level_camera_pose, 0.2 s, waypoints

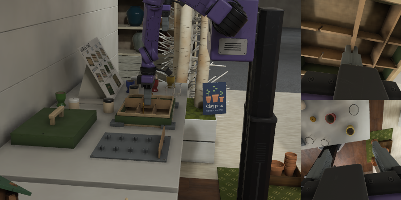R 84 213 2124, 0 100 0, 10 0 100, 94. L -4 479 1622, 0 100 0, 12 0 99, 3. Base. Camera 533, 0 28 96, 100 -2 0
R521553781500600500510500600094 L499620656500600500512500599003 B500500500

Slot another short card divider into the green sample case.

R521553781500600499510501600094 L499622656499600500512500599000 B501500500
